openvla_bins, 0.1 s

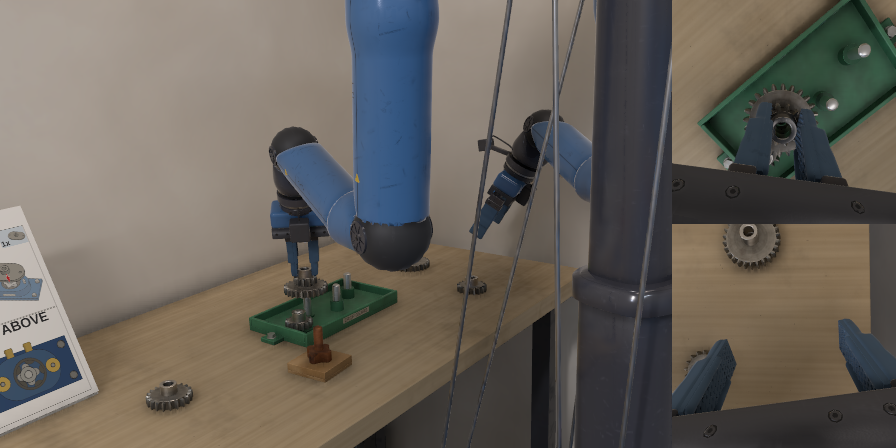R 304 -2 1512, -38 77 51, 51 -29 81, 94. L -55 73 1307, 5 85 53, 100 -5 -1, 24. Base. Camera 1375, -5 -97 -25

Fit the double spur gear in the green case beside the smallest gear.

128 128 128 128 128 128 255 129 133 129 128 128 128 0 128 128 128
